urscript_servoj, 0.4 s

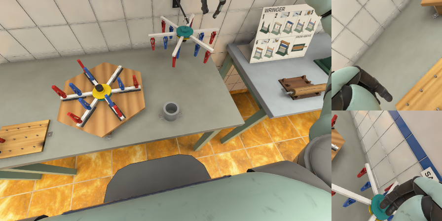R joints 78 69 -47 85 117 -86 24, 580 -264 352, 0 0 -100, 82 57 0, 26, tips 13 20 105, 18 59 105, 3 59 105. L joints -8 71 17 79 102 -64 -5, 393 627 113, 1 -1 -100, -100 0 -1, 13, tips 12 -22 104, 13 -57 106, 5 -37 62. Torso joints 278. Base. Camera 106 -12 588, 47 -11 -88, -19 -98 2
servoj([1.3600, 1.1973, -0.8140, 1.4762, 2.0387, -1.4994, 0.4148]) # right
rq_move(173) # right
set_thumb([0.013, 0.020, 0.105]) # right
set_index([0.018, 0.059, 0.105]) # right
set_middle([0.003, 0.059, 0.105]) # right
servoj([-0.1397, 1.2323, 0.2903, 1.3870, 1.7839, -1.1127, -0.0810]) # left
rq_move(215) # left
set_thumb([0.012, -0.022, 0.104]) # left
set_index([0.013, -0.057, 0.106]) # left
set_middle([0.005, -0.037, 0.062]) # left
set_torso([0.278])
set_base([0.000, 0.000, 0.0000])

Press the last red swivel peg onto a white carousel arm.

servoj([-0.1111, 1.2108, 0.2717, 1.3332, 1.7751, -1.1103, -0.1340]) # left
set_thumb([0.013, -0.021, 0.104]) # left
set_index([0.012, -0.057, 0.105]) # left
set_base([0.000, 0.000, -0.0001])
